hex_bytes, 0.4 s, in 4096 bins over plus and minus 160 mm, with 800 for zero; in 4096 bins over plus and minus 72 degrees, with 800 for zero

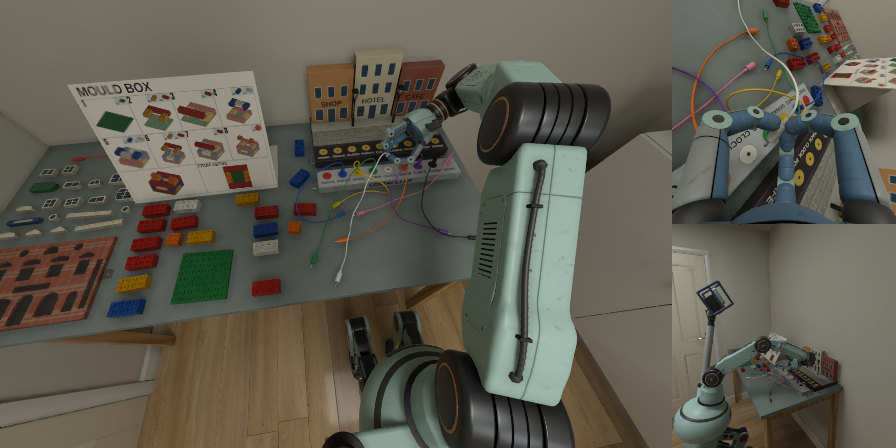R 136 444 471, -75 51 -41, -58 -22 78, 5, tips 0 -13 131, 6 6 130, -6 8 130. Base. Camera 552, 0 87 50, 100 0 0

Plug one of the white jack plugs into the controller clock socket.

6697B28CE8048087FCFFF8007DC8278308288417D8834850800800800
